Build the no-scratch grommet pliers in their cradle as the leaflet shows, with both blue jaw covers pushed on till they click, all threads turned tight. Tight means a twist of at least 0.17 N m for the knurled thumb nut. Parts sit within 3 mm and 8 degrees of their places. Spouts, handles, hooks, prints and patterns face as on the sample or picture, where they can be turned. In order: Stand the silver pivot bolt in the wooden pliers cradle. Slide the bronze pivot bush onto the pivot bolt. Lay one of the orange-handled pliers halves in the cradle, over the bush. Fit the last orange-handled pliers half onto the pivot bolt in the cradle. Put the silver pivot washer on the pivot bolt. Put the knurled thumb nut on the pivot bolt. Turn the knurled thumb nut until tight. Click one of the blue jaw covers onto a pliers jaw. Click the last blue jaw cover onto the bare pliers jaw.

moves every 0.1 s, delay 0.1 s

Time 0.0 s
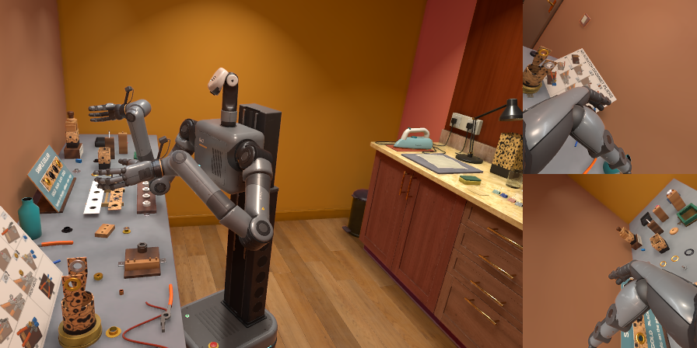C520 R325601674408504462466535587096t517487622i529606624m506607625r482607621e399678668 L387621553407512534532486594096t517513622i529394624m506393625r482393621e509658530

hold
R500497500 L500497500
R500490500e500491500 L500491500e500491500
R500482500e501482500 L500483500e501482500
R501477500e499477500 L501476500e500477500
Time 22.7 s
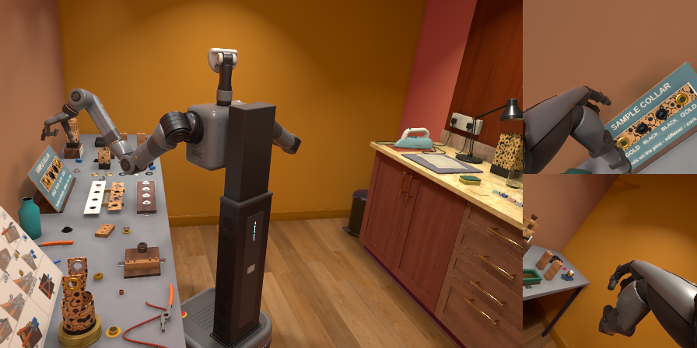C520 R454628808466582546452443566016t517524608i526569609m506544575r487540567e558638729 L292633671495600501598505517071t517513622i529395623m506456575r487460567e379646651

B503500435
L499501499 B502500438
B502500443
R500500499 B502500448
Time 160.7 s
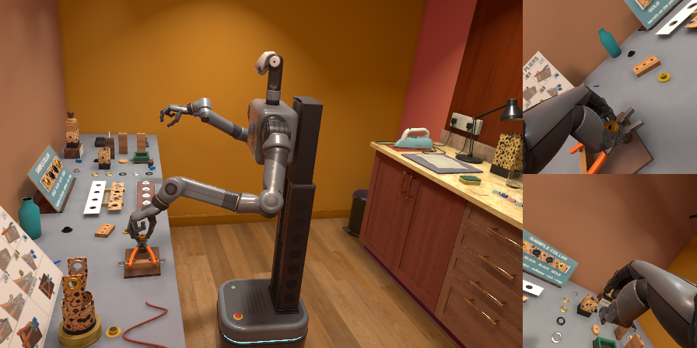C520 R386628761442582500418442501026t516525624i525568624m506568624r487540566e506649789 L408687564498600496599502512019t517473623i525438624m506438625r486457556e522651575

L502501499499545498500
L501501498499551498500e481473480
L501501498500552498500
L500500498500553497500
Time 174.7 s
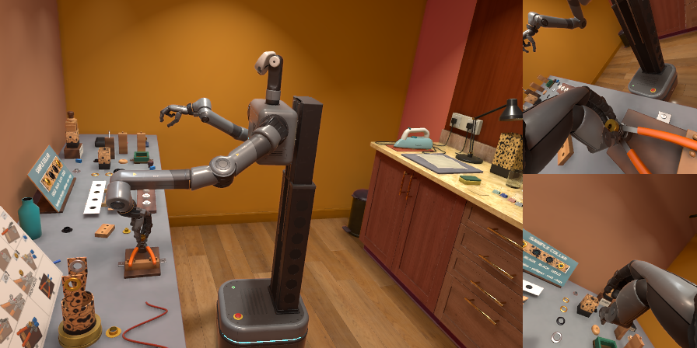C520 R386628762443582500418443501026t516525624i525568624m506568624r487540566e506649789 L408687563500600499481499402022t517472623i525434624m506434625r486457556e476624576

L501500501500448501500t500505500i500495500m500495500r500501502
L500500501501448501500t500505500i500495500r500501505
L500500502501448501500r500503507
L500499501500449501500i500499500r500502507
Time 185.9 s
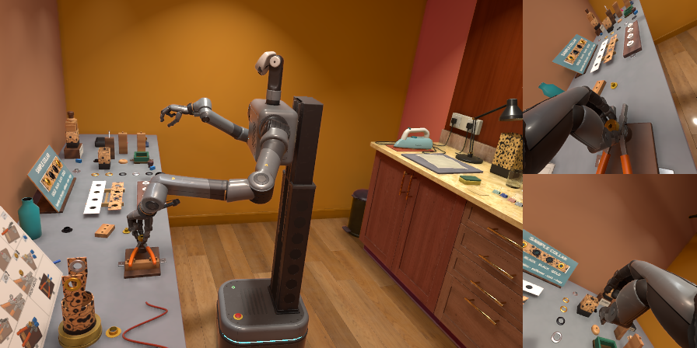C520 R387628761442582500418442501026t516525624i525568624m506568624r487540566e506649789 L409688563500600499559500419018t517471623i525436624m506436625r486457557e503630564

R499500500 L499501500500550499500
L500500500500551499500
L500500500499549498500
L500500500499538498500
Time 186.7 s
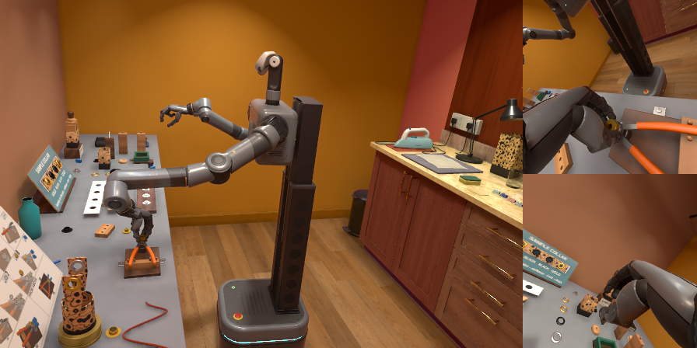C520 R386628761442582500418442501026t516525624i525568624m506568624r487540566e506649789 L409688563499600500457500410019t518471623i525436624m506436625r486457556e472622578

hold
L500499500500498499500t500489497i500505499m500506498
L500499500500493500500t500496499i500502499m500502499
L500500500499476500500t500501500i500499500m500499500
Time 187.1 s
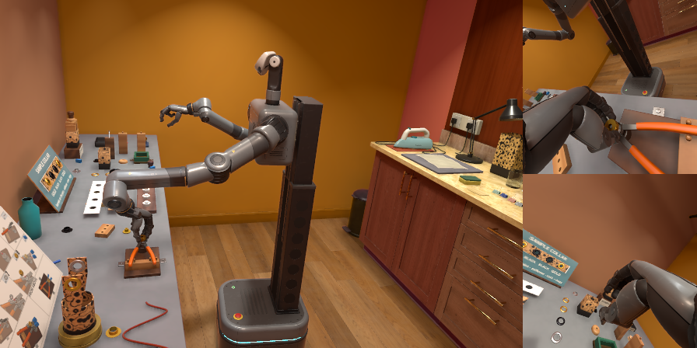C520 R386628761442582500418442501026t516525624i525568624m506568624r487540566e506649789 L409688563500600500460500408019t517471623i525435624m506435625r486457556e473622578

L501500500500459500500t500501500i500499500
L501500500500451501500t501502500i500498500m500499500e554517468
L501500501500448501500t501502500i500498500m500498500
L500500502501448500500t500505500i501495500m500494500r500501502
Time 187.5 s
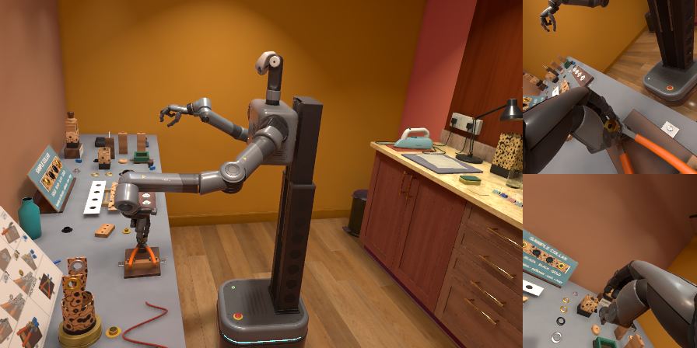C520 R386628761442582500418442501026t516525624i525568624m506568624r487540566e506649789 L409688563500600499519499402023t517473623i525433624m506433625r486457556e495629566

L500500502501449501500i501494500r500501505
R500501501 L499501501500449501500t500504500i500496500r500501505
L500501501500450501500t500502500r500501505
L500500502501451501500r500501505e534513501
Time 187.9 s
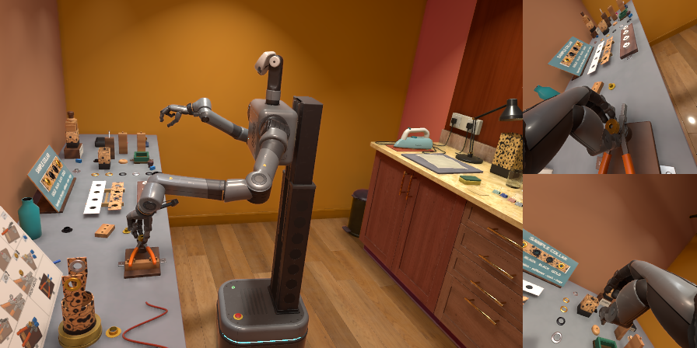C520 R386628761443582500418443501026t516525624i525568624m506568624r487540566e506649789 L409688563501600499576499435033t517477623i526428624m506428625r487458560e511631562

R500500499 L500500502500452501500r500501504
L499501501500450501500r500501503e516528516
R499500500 L499500501500449501500
L499500501499448501500r500500501
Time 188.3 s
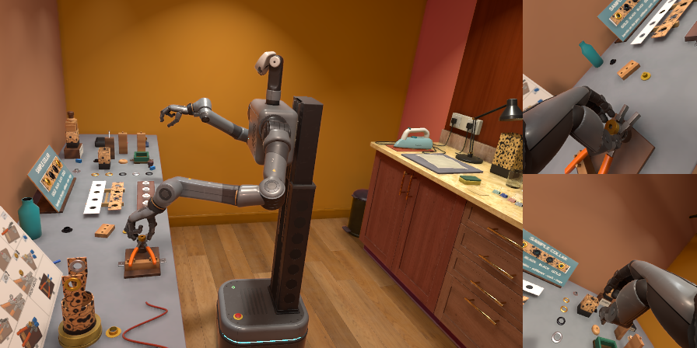C520 R386628761442582500418442501026t516525624i525568624m506568624r487540566e506649789 L409688564501600501599499512034t517478623i526428624m506427625r487460566e522642568

L499500500499449500500r500500501
L499500500499449500500
L499501500499448500500
L499501500499448500500
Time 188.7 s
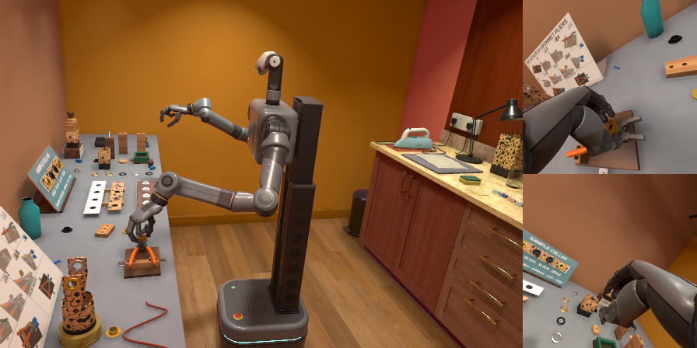C520 R386628761442582500418442501026t516525624i525568624m506568624r487540566e506649789 L408687564500600501570499571034t517478623i526428624m506427625r487460567e515651577

L500500500499449499500
L500500501499459499500e463502524
L500500501499472499500
L500500500499484499500
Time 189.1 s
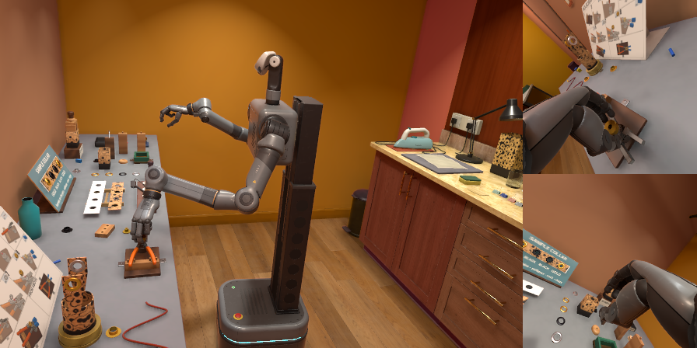C520 R386628761443582500418443501026t516525624i525568624m506568624r487540566e506649789 L408687563499600500501500600034t517478623i526428624m506427625r487460567e497656590

hold
hold
hold
Lt500497500i500503500m500505499
Lt500496500i499509500m500506499
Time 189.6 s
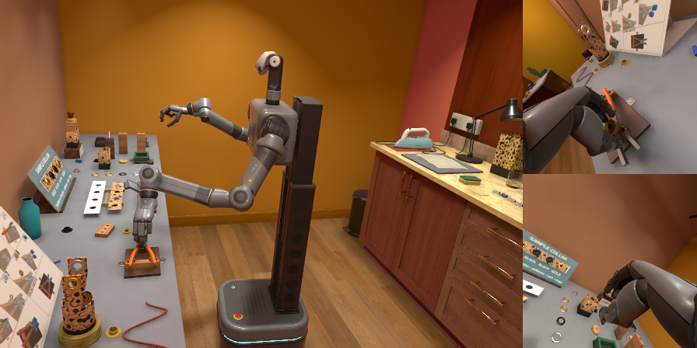C520 R386628761442582500418442501026t516525624i525568624m506568624r487540566e506649789 L408687563500600499492500600034t517478623i526428624m506428625r487460567e495656591

Li500504501
Lt500497500i500504500m500505500
Lt500497500i500503500
Lt500497500m500499500
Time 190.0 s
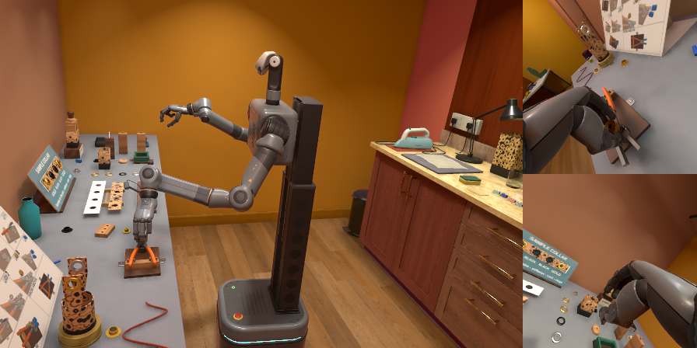C520 R386628761442582500418442501026t516525624i525568624m506568624r487540566e506649789 L408687563500600499492501600024t517474623i525434625m506434625r487460567e495656591

Lt500497500
Lt500493498i500503499m500505498r500500499
Lt501484495i499508497m500510497r500500497
Lt501486496
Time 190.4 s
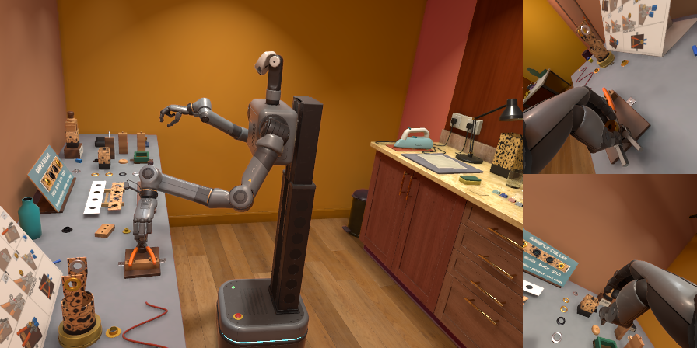C520 R386628761442582500418442501026t516525624i525568624m506568624r487540566e506649789 L408687563500600499492501600020t517471623i525436624m506434624r487460566e495656591

L501500500500503500500t502485496r500500497
L501500501500510500500r500500497
L501501501500521500500r500500497
L501501500501535500500t501486496r500500497
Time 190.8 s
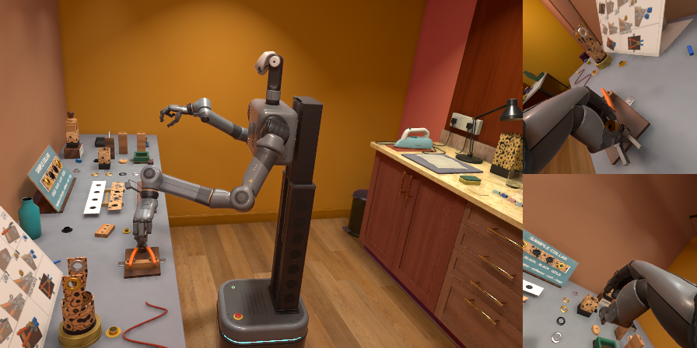C520 R386628761443582500418443501026t516525624i525568624m506568624r487540566e506649789 L408688564500600499503501600018t518470623i525437624m506435624r487460562e499656589

L501501500501545500500e539494471
L501502501500549500500t500484495i499508498m500509497r500500497
L501502501500550500500t501483495
L501502500501550500500r500499498
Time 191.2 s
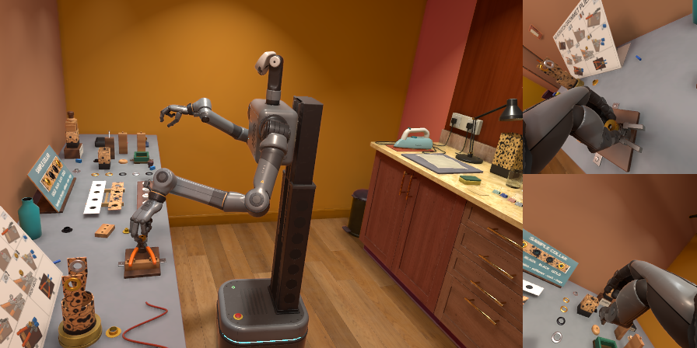C520 R386628761442582500418442501026t516525624i525568624m506568624r487540566e506649789 L408688564500600499557500582018t518470623i525437624m506435624r487460560e512654580

L501502500501549500500t501484495e523473471
L501502500500549500500t500485495r500499499
L501502499500549500500t500486496i499507498m500508497r500499499
L501502499501549500500r500499499
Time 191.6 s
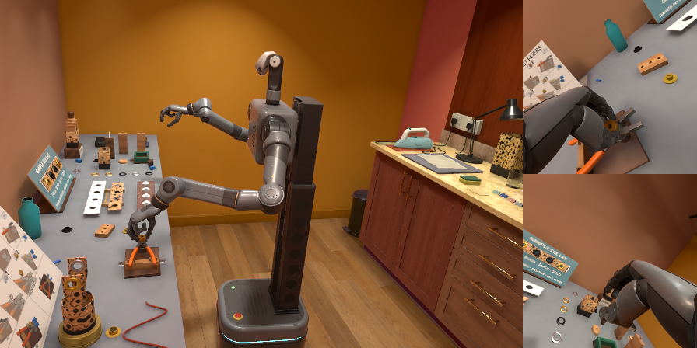C520 R386628761442582500418442501026t516525624i525568624m506568624r487540566e506649789 L409688564500600499599500512018t517470623i525437624m506435624r487459557e522639566

L501502498501548499500r500499499e483476488
L500502498501548499500
L500502499501550499500
L500502499501550499500
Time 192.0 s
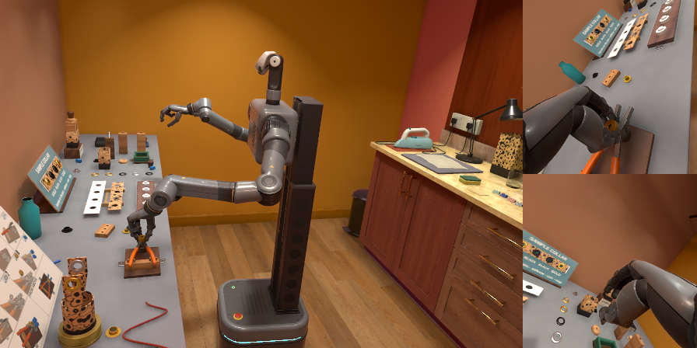C520 R387628762442582500418442501026t516525624i525568624m506568624r487540566e506649789 L409688564500600499582499443018t517471623i525437624m506435624r486457556e512631562

L500502498501550499500
L500501498501550499500
L499501499500550499500
L499501499500550499500
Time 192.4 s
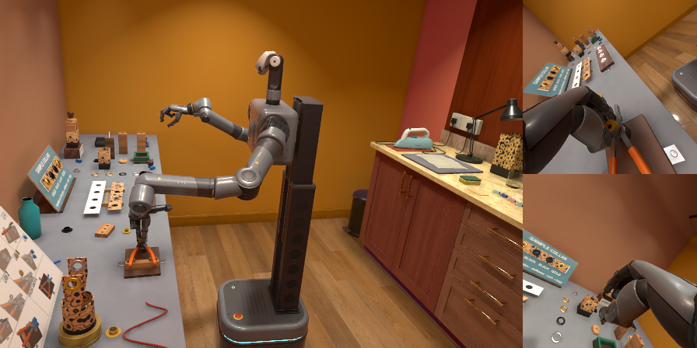C520 R386628761442582500418442501026t516525624i525568624m506568624r487540566e506649789 L409688563499600500522500402018t517471623i525437624m506435624r486457556e490628568

L499501499500547499500
L500500499500536499500
L500500499499523499500
L500500500499512499500
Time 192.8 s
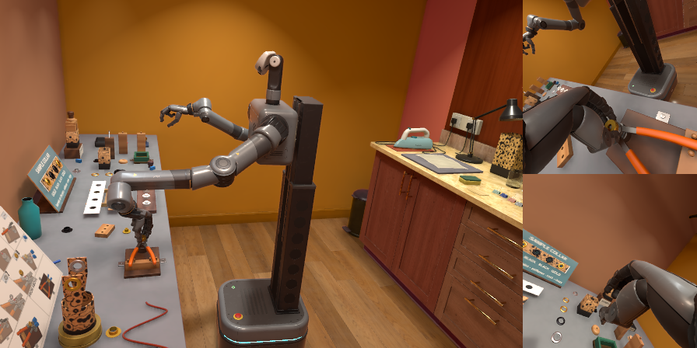C520 R386628762443582500418443501026t516525624i525568624m506568624r487540566e506649789 L409688563499600501463500407018t517471623i525437624m506435624r486457556e473622578

hold
hold
hold
L500500500500498500500t500491498i500504499m500505499
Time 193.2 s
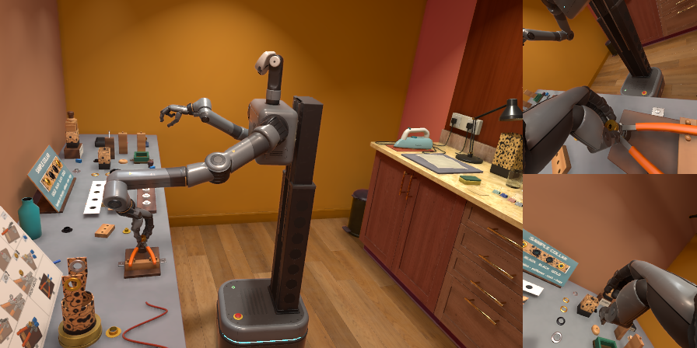C520 R386628761442582500418442501026t516525624i525568624m506568624r487540566e506649789 L409688563500600500457500410018t517471623i525437624m506435624r486457556e472622579

L500500500500493500500t500498500i500501500m500501500
L500501500500476500500t500501500i500499500m500499500
L500501500500458500500t500501500i500499500m500499500
L500501500500450501500t500502500i500498500m500498500e555517468
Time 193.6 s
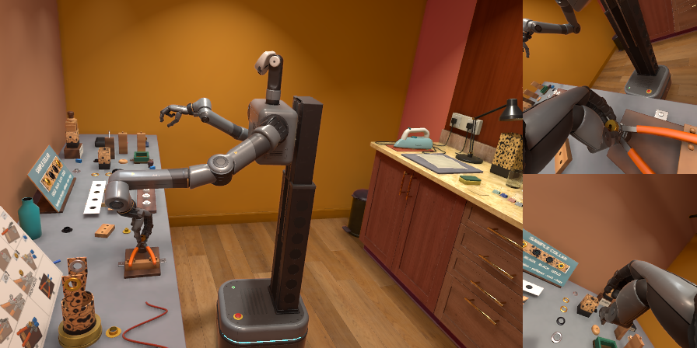C520 R386628762443582500418443501026t516525624i525568624m506568624r487540566e506649789 L409688563500600499481499402021t517472623i525436624m506434624r486457556e482626572

L500501500500448501500t500502500i500497500m500498500
L500501501501448501500t500505500i501493500m500495500r500501502
L499500502501448501500i501493500m500495500r500502506
L500500501500449501500m500497500r500502508
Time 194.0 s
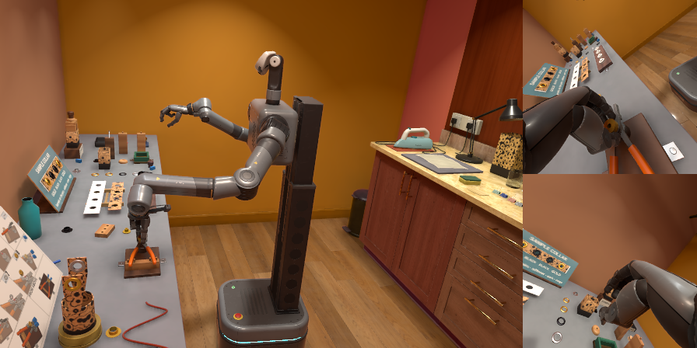C520 R386628761442582500418442501026t516525624i525568624m506568624r487540566e506649789 L409688563501600499554499416029t517476623i526431624m506430624r487458557e506631564

L500500501500450501500i500498500
L500500502501451501500t500501500r500500505e534513501
L499499502501451501500i500501500e526524510
L499500501500450501500
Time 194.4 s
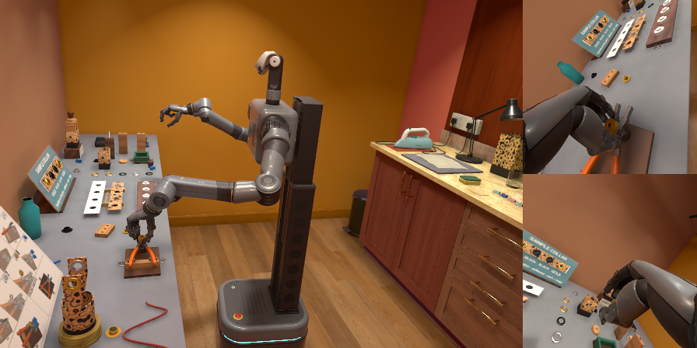C520 R386628761442582500418442501026t516525624i525568624m506568624r487540566e506649789 L409688564501600500597499475034t517478623i526427624m506428625r487460565e521636564

L499499501499449501500
L499500501499448501500
L499500501499448501500
L499500500499448500500
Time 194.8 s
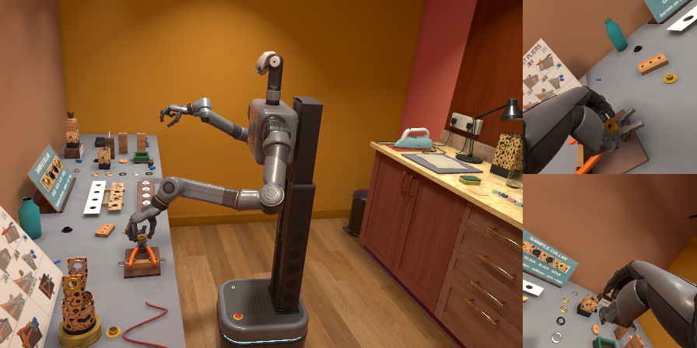C520 R386628761442582500418442501026t516525624i525568624m506568624r487540566e506649789 L409688564500600501587500549034t517478623i526428624m506428625r487459566e519649574

L499500500499449500500
L499500500499448500500
L499500500499449500500
L499499500499459499500
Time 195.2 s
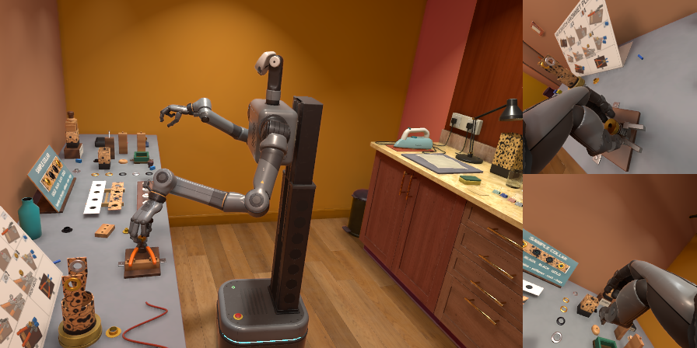C520 R386628761442582500418442501026t516525624i525568624m506568624r487540566e506649789 L408688563499600500529500596034t517478623i526428624m506428625r487459566e503656587

L500499501500471499500
L501500501500484500500
hold
hold
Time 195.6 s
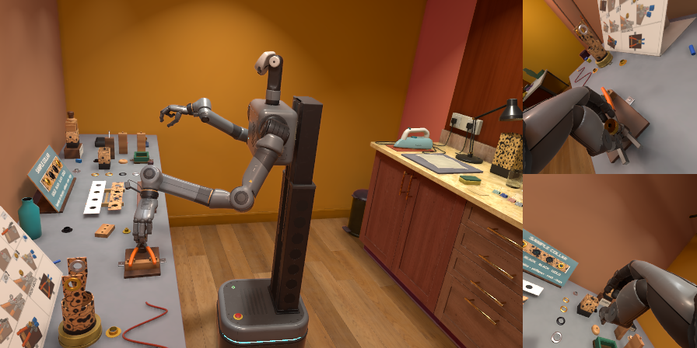C520 R386628761443582500418443501026t516525624i525568624m506568624r487540566e506649789 L408688563499600500492500600034t517478623i526428624m506428625r487459566e495657592

hold
L499500499t500499500i500501500m500502500
L498500499t500494500i499506500m500507500
Lt500495500m500505500
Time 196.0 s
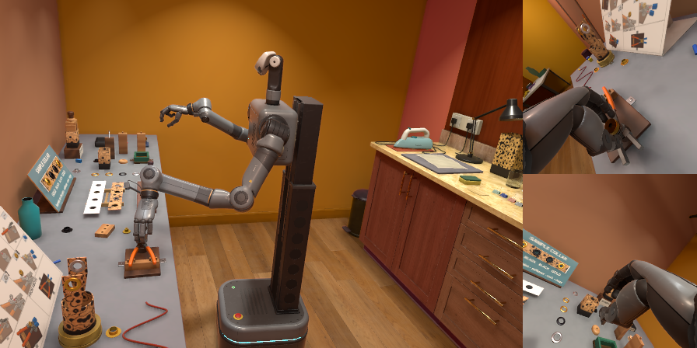C520 R386628761442582500418442501026t516525624i525568624m506568624r487540566e506649789 L408688563500600500492500600032t517478623i526429624m506429625r487459566e495656592

L500500500500501500500t501490498i500504499m500504498r500500499
L501500500500508500500t500500501i500501500m500502500r500500501e507499492
L501500500500516500500t500503500i500504500
L500500500500529500500i500502501m500499501r500500501
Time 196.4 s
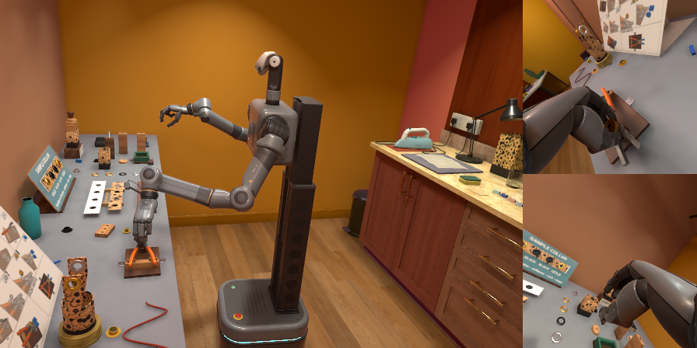C520 R386628761443582500418443501026t516525624i525568624m506568624r487540566e506649789 L408688563500600500501500600023t517473623i525434624m506433624r487460567e498656589

L500501501500540500500i500504500
L501500501500544500500t501487498i500504499m500506498r500500499e536491472
L501500500500545500500t502472492i499511496m500513495r500500497
L501500500500545500500t504461484i499518493m500519492
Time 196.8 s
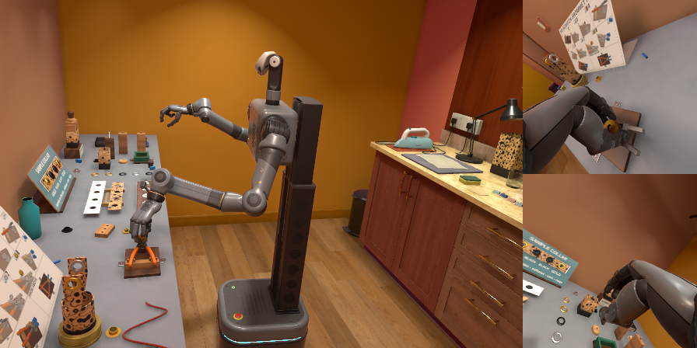C520 R386628761442582500418442501026t516525624i525568624m506568624r487540566e506649789 L408688564501600500556500583020t517472623i525436625m506435624r487459567e513653579

R500500500 L501500500500545500500t504464484r500500497
L500500499501545501500i499518493m500518492r500500497
L500500499501543501500t503468486m500517492r500500497
L499499499500535501500t503470487i499516494m500516493r500500497
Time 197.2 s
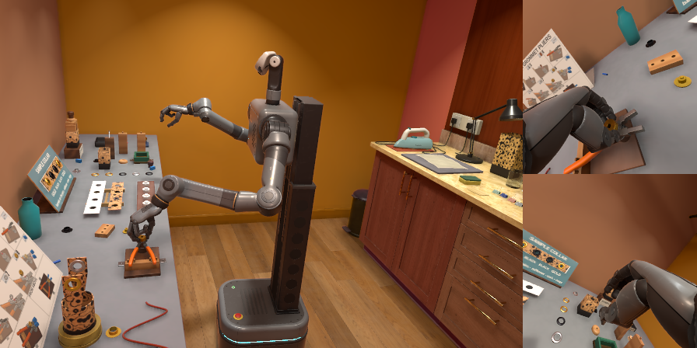C520 R386628761442582500418442501026t516525624i525568624m506568624r487540566e506649789 L409688564500600500595500530017t517470623i525437624m506436624r487459563e522644569

L499499498500524500500t502473489i499515495m500515494r500500497
L498499499501513500500t502475491i499513496m500513495
R500500501 Lt502476492r500499497
R500500500 L499499499t502478492i499511496m500511495
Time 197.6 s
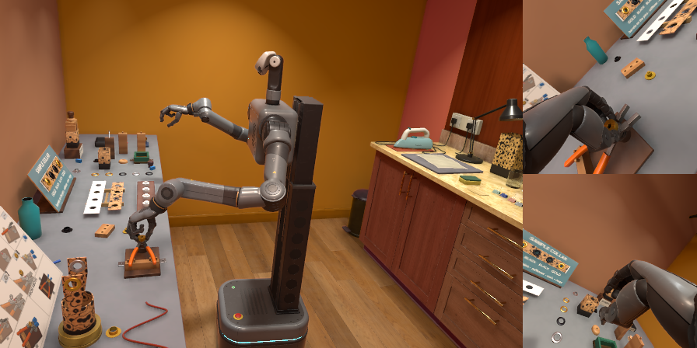C520 R386628761442582500418442501026t516525624i525568624m506568624r487540566e506649789 L409688564500600500600500499018t517470623i525437624m506436624r487459559e522639566

Lt501479493m500511496
L499500499500503500500t501480494i499510497m500509497r500499499
L499500499500521500500t501482494i499509497
L500501499500538500500t501478493i499510497m500510496r500499499
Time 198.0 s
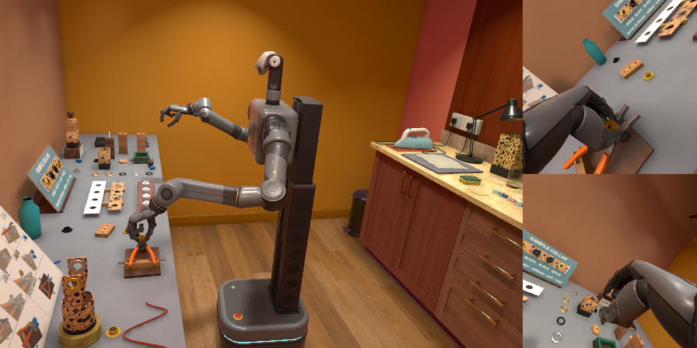C520 R386628761442582500418442501026t516525624i525568624m506568624r487540566e506649789 L409688564500600500600500493018t517471623i525437624m506436624r487458557e521636564

L499500498500531500500
L499500499500513500500t501477492i499511496m500511495
hold
hold
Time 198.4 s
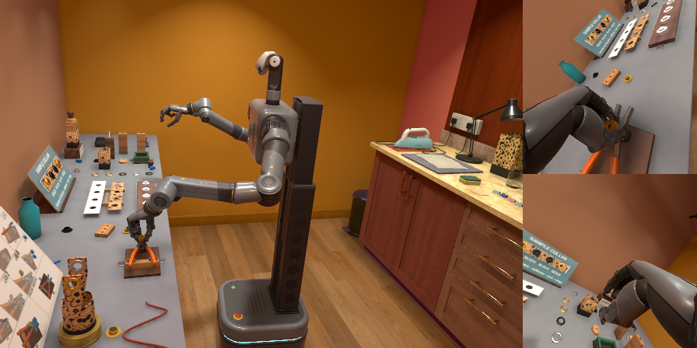C520 R386628761442582500418442501026t516525624i525568624m506568624r487540566e506649789 L409688564500600499591500460018t517471623i525437624m506436624r486457556e518633562

L499500498500521500500t501476491
L499500498500540499500
L499500499501532500500t501475491i499513496m500512495
L499500500501514500500t501475491m500513495
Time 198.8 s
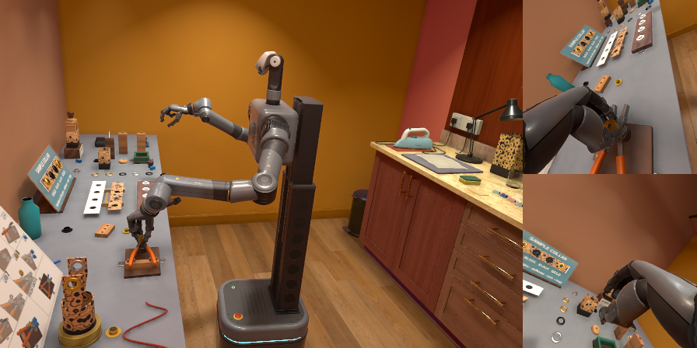C520 R387628761442582500418442501026t516525624i525568624m506568624r487540566e506649789 L409688564500600499572499431018t518470623i525437624m506436624r486457556e509631563

L499500500
hold
L499500499500501500500t501476492i499512496m500512495
L499500499500518500500
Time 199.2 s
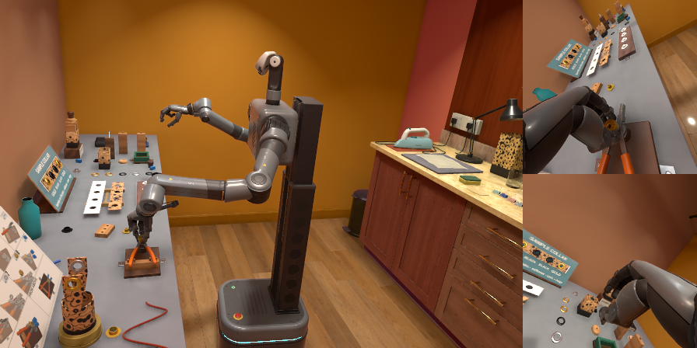C520 R387628761442582500418442501026t516525624i525568624m506568624r487540566e506649789 L409688564500600500567500426018t517470623i525437624m506436624r486457556e508631563

L499500498500539500500
L499500499500534500500t501478492i499511496m500511495
hold
L499499500500503500500t500479493
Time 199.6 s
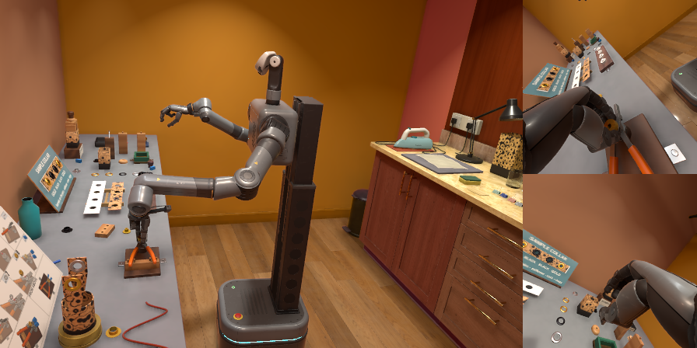C520 R386628761443582500418443501026t516525624i525568624m506568624r487540566e506649789 L409688563500600500534500406018t518470623i525437624m506436624r486457556e497630566

Lt500478492
L499500500
L499500500500502499500
L499500499500518499500
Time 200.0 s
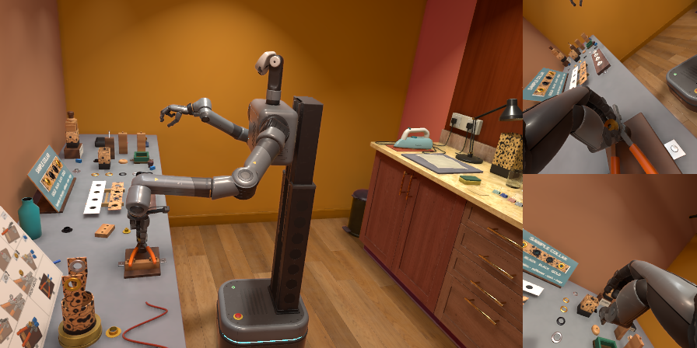C520 R387628761442582500418442501026t516525624i525568624m506568624r487540566e506649789 L409688563499600500533500405018t518470623i525436624m506436624r486457556e496630566

L499500499499538500500
L499499499500533500500t500477492i499513496m500512495
L499499500500515500500
hold
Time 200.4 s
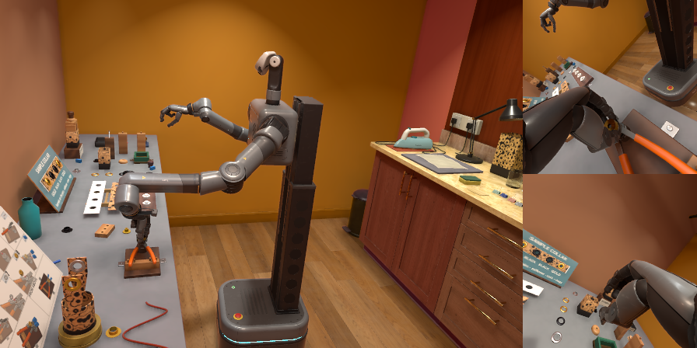C520 R386628761443582500418443501026t516525624i525568624m506568624r487540566e506649789 L409688563500600500494500400018t518470623i525436624m506436624r486457556e483626571

L500499500
hold
L499499500500502499500
L499500499499516500500
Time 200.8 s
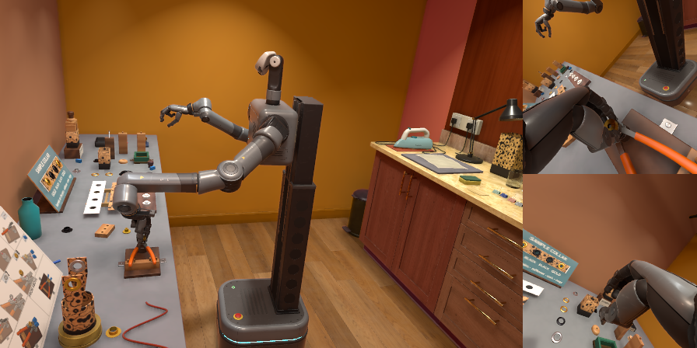C520 R386628761442582500418442501026t516525624i525568624m506568624r487540566e506649789 L409688563500600500492500400018t518470623i525436624m506436624r486457556e482626572

L499500499499533500500
L499499499500528499500
L499499499500512499500
hold
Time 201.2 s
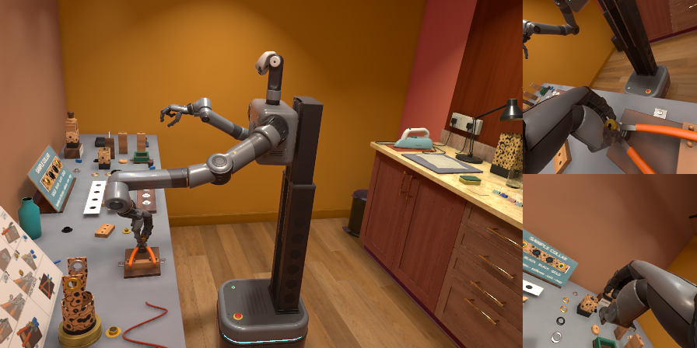C520 R386628762443582500418443501026t516525624i525568624m506568624r487540566e506649789 L409688562500600500460500408017t519470623i525436625m506436624r486457556e471622579

Lt498479492i499513496
Lt498482494i499511497m500510496
Lt499492498i500505499m500504499
L500498499499499500500t500501500i500499500m500499500
